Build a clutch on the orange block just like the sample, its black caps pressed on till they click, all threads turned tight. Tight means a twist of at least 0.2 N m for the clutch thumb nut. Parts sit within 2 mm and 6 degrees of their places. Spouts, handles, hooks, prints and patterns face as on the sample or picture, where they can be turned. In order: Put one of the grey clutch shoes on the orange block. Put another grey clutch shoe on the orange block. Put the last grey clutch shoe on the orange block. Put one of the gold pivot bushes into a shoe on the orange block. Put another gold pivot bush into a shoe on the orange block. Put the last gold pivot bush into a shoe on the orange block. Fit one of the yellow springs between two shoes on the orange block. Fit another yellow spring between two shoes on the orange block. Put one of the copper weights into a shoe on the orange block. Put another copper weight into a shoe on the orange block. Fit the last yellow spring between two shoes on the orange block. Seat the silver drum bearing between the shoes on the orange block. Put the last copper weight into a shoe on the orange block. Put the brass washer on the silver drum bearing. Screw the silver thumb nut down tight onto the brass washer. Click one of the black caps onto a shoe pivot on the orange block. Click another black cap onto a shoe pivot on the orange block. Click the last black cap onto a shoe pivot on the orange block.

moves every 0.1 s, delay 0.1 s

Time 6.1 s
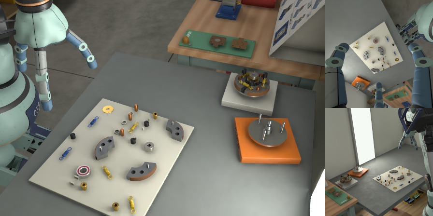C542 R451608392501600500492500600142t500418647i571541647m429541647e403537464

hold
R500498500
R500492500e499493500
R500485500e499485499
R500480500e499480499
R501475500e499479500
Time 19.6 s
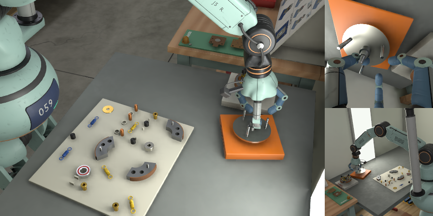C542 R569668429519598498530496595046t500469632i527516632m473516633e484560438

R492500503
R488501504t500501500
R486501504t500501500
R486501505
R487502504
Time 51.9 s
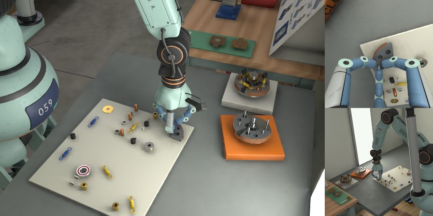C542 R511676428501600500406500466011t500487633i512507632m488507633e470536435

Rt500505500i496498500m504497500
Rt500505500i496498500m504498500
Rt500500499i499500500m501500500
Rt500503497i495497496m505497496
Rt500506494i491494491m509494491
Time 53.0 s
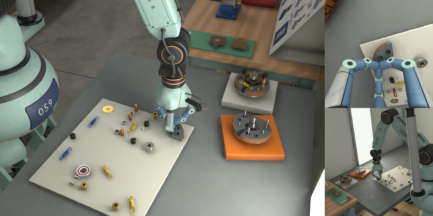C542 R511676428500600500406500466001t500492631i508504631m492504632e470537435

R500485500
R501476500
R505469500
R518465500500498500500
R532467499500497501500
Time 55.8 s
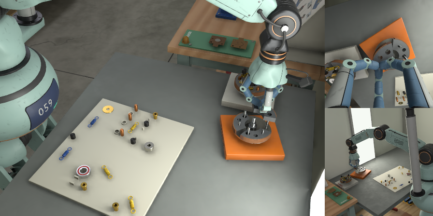C542 R568659428499600498412499453001t500492631i508504631m492504632e487567438

R500511499
R500514499
R500514500
R500512500
R500509500
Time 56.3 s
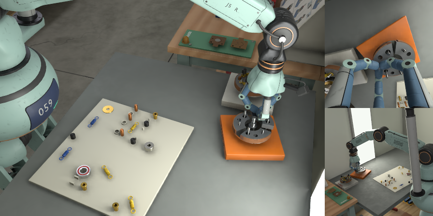C542 R568666428499600498412499453001t500492631i508504631m492504632e488571438

R500505500
R500502500
R500501500
hold
hold
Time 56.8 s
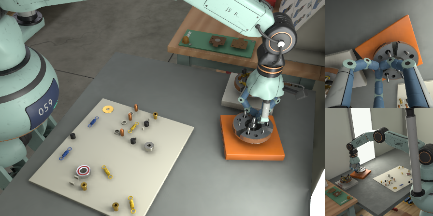C542 R568667428500600498412499453002t500491632i508505632m492504632e488572438

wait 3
Rt500504498i494497496m506497496
Rt500500499i499500500m501500500
Rt500498500i502501500m498501500
Rt500496500i504502500m496502500
Rt500496500
hold
Rt500498500m499501500
Rm499501500
Rt500499501i501501501
Rm499501501
hold
hold
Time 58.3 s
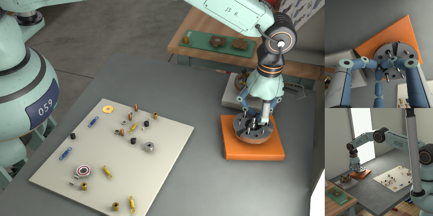C542 R568667428500600498412499453012t500486632i513507633m488507632e488572438

R500494500t500495500i503502500m497502500
R499486500t500494500
R496477501t500496500
R490474502t500499500
R474479504t500501500
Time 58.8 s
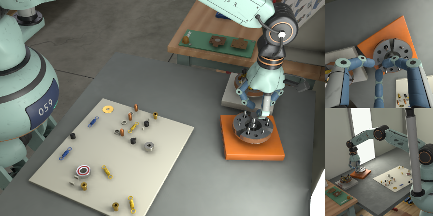C542 R566659429500600498412499453020t500481633i515509633m485509633e486563438

R457488507500499501500
R447493509
R445497509501499500500
R445501509501499500500
R444504509500498501500
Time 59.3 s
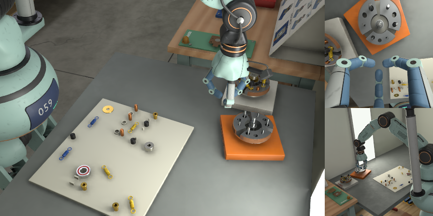C542 R539656432501600499412500452020t500482632i515509633m485509633e472538439

R445506509
R446508509501499501500
R448511509501499501500
R450514508501499501500
R457518507501498501500
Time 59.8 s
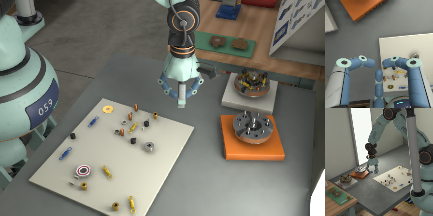C542 R510661436500600499414500449020t500482632i515509633m485509633e462526441

R466520506
R476521504500499500500
R485521503
R493517501
R498512500
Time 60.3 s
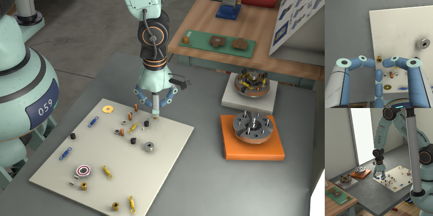C542 R498671438500600500415500448020t500482632i515509633m485509633e465529440

R500506500
hold
hold
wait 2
R500504500
R500508500
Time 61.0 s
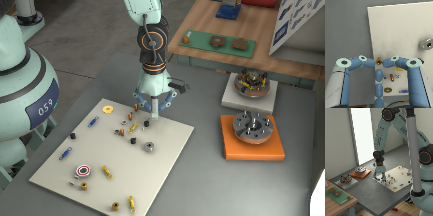C542 R498674438500600500415500448020t500482632i515509633m485509633e466530440

R501509500
R501508500
R500507500
R499505500
hold
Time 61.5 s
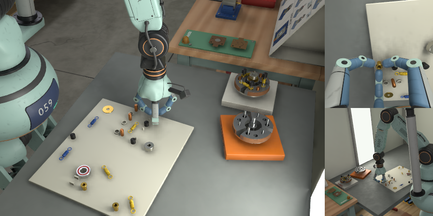C542 R498678438500600500415500448020t500482632i515509633m485509633e469533440

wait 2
Rt500505500i496498500m504497500
hold
Rt500505500i496498500m504497500
Rt500504500i495497500m505498500
Rt500500499i498499498m502499498
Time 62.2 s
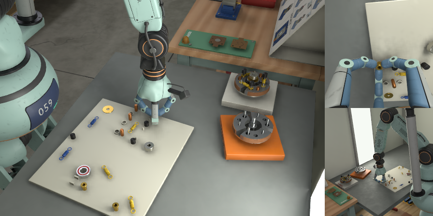C542 R498678438500600500415500448012t500487633i512507633m488507633e469533440

Rt500500499i498499498m502499498
hold
hold
R500494500
R500487500
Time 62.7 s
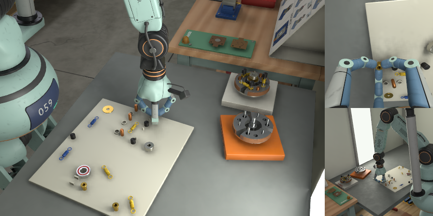C542 R498678438500600500415500448011t500486632i512507633m488506632e468533440

R501478500
R503472499
R514469497
R526469495
R537473493
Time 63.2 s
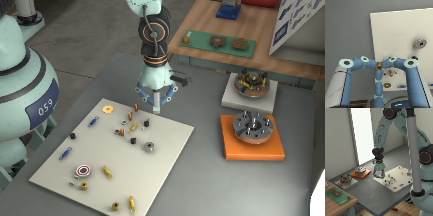C542 R502664437501600500415500448011t500486632i512507633m488506632e460525441

R545479491500501501500
R548485491
R549490491500501500500
R550493490
R550496490500501499500
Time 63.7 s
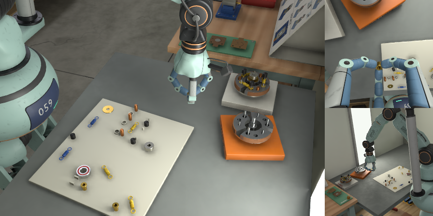C542 R527654433499600500414499449011t500486632i512507633m488506632e467532439

R549498490
R546501491500501499500
R541503493
R535505494500501499500
R528507495
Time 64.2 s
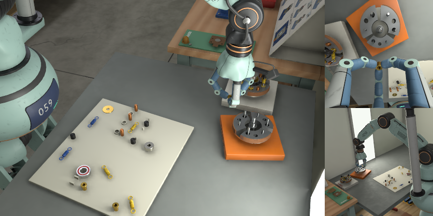C542 R551654429500600500413500450011t500486632i512507633m488506632e479548438

R520509496500501500500
R510510498
R504509499
R501505500
R500502500500500499500
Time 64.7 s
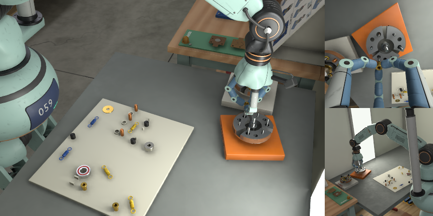C542 R559659428499600500413500451011t500486632i512507633m488506632e483556437

hold
hold
hold
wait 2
R500501500t500501499i499498499
R500502500500500499500
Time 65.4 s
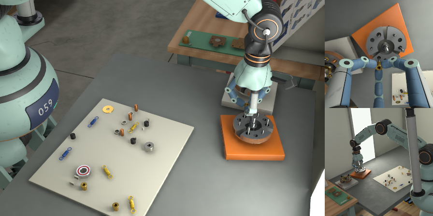C542 R559659428500600500413500451011t500486632i512507633m488506632e483556437

R500503500
R500503500
R500503500
R500503500
hold
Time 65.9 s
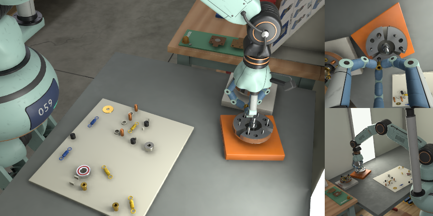C542 R559661428501600500413501451011t500486632i513506633m488506632e483556437

hold
hold
R500504500
R500508500
R500509500
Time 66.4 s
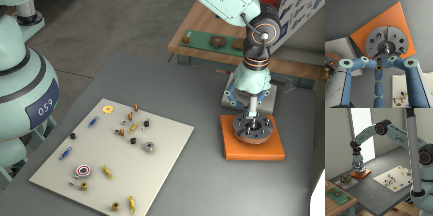C542 R559663428501600500413501451011t500486632i513506633m488506632e483557437

R500509500
R501506500
R501503500
R500502500i498500498m501499499
R500503500
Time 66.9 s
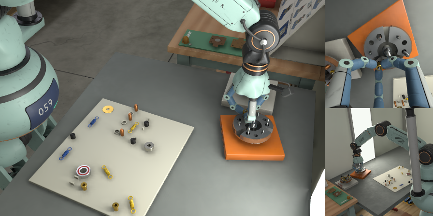C542 R559665428501600500413501451011t500486632i512506632m488506632e484559437

Ri498500499
hold
hold
hold
R500501500
